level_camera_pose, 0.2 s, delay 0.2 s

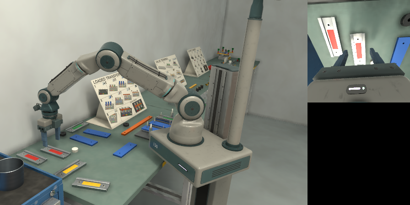R -437 631 1178, 1 100 0, 42 0 91, 69. Base. Camera 691, 2 33 94, 100 -7 0
R391658544501600500542500591069 B500500500

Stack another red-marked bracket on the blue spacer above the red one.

R391661544500600500542500591069
